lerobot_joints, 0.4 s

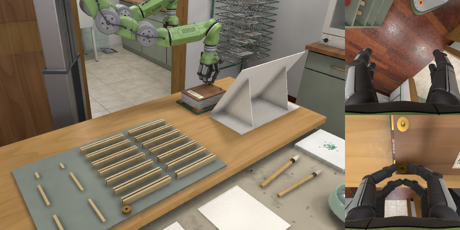R joints -13 24 32 42 41 -121 -162, 605 -80 84, 0 0 -100, -80 -60 0, 19, tips 19 -17 146, 18 17 146, -18 7 142, -18 -7 142. L joints 24 -25 84 53 59 -147 16, 438 354 168, 0 -1 -100, -94 33 0, 126, tips 19 74 147, 18 -74 147, -18 -74 147, -18 74 147. Torso joints 811. Base. Camera 352 -1447 651, 5 87 -49, 100 -5 2
{"right_j1.pos": -12.6, "right_j2.pos": 24.2, "right_j3.pos": 31.8, "right_j4.pos": 42.0, "right_j5.pos": 41.5, "right_j6.pos": -120.9, "right_j7.pos": -162.5, "right_grip.pos": 15, "right_thumb_x.pos": 18.9, "right_thumb_y.pos": -17.3, "right_thumb_z.pos": 146.1, "right_index_x.pos": 18.4, "right_index_y.pos": 17.5, "right_index_z.pos": 145.6, "right_middle_x.pos": -18.4, "right_middle_y.pos": 6.9, "right_middle_z.pos": 142.3, "right_ring_x.pos": -18.4, "right_ring_y.pos": -7.0, "right_ring_z.pos": 142.3, "left_j1.pos": 23.9, "left_j2.pos": -24.9, "left_j3.pos": 84.3, "left_j4.pos": 52.6, "left_j5.pos": 59.3, "left_j6.pos": -146.5, "left_j7.pos": 15.6, "left_grip.pos": 100, "left_thumb_x.pos": 18.8, "left_thumb_y.pos": 74.3, "left_thumb_z.pos": 147.0, "left_index_x.pos": 18.4, "left_index_y.pos": -74.2, "left_index_z.pos": 146.7, "left_middle_x.pos": -18.4, "left_middle_y.pos": -73.8, "left_middle_z.pos": 146.8, "left_ring_x.pos": -18.4, "left_ring_y.pos": 73.7, "left_ring_z.pos": 146.5, "t1.pos": 811.3, "forward.pos": 0.0, "left.pos": 0.0, "turn_left.pos": 0.0}

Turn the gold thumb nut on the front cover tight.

{"right_j1.pos": -12.8, "right_j2.pos": 28.5, "right_j3.pos": 32.8, "right_j4.pos": 32.5, "right_j5.pos": 38.0, "right_j6.pos": -114.9, "right_j7.pos": -117.2, "right_grip.pos": 2, "right_thumb_x.pos": 18.8, "right_thumb_y.pos": 14.4, "right_thumb_z.pos": 128.6, "right_index_x.pos": 18.4, "right_index_y.pos": -23.9, "right_index_z.pos": 120.2, "right_middle_x.pos": -18.4, "right_middle_y.pos": -23.9, "right_middle_z.pos": 122.0, "right_ring_x.pos": -18.4, "right_ring_y.pos": 23.9, "right_ring_z.pos": 121.9, "left_j1.pos": 23.9, "left_j2.pos": -24.8, "left_j3.pos": 84.2, "left_j4.pos": 52.5, "left_j5.pos": 59.3, "left_j6.pos": -146.5, "left_j7.pos": 15.6, "left_grip.pos": 100, "left_thumb_x.pos": 18.8, "left_thumb_y.pos": 73.6, "left_thumb_z.pos": 146.5, "left_index_x.pos": 18.4, "left_index_y.pos": -74.1, "left_index_z.pos": 146.7, "left_middle_x.pos": -18.4, "left_middle_y.pos": -73.0, "left_middle_z.pos": 146.9, "left_ring_x.pos": -18.4, "left_ring_y.pos": 73.5, "left_ring_z.pos": 146.4, "t1.pos": 811.2, "forward.pos": 0.1, "left.pos": 0.1, "turn_left.pos": 0.0}
